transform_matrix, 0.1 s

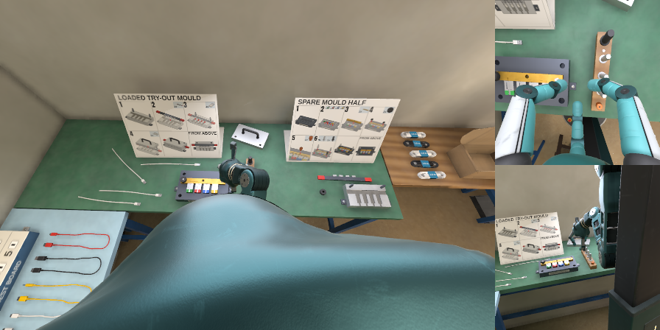R 409 -39 134, 33 -3 -94, -65 -74 -20, 39, tips 0 -28 152, 24 14 152, -24 14 152. Base. Camera 92 -16 821, 45 -11 -89, -24 -97 0
matrix: 0.687 -0.647 0.331 0.409 -0.676 -0.736 -0.033 -0.039 0.265 -0.201 -0.943 0.134; gripper: 0.039; thumb: 0.000 -0.028 0.152; index: 0.024 0.014 0.152; middle: -0.024 0.014 0.152
base: 0.000 0.000 0.000

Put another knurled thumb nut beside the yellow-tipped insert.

matrix: 0.644 -0.660 0.386 0.391 -0.675 -0.728 -0.118 -0.094 0.359 -0.184 -0.915 0.134
